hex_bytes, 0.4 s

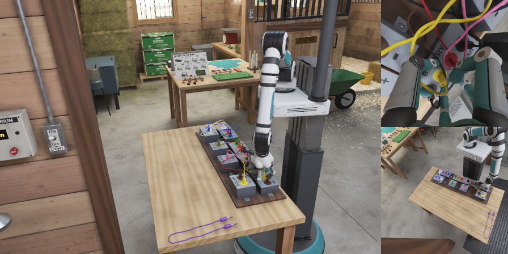R 315 826 1194, 11 95 30, 99 -9 -8, 45, tips 0 -30 147, 25 -9 108, 17 24 147, -18 25 147, -26 -8 108. Base. Camera 891, -2 42 91, 100 5 0

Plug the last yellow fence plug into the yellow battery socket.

8998048317BC83286DB76800800800800800800800800800800800800800800800800800800
